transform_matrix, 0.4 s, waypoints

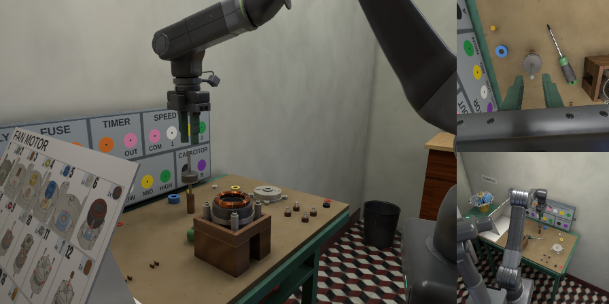R 673 -74 218, 0 0 -100, -96 28 0, 28. Base. Camera 243 608 381, 41 -88 -24, -91 -42 -1
matrix: -0.282 -0.959 -0.003 0.673 -0.959 0.282 0.000 -0.074 0.001 0.003 -1.000 0.218; gripper: 0.028
base: 0.000 0.000 0.000

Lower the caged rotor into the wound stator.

matrix: -0.282 -0.959 -0.002 0.675 -0.959 0.282 -0.003 -0.072 0.003 0.001 -1.000 0.148
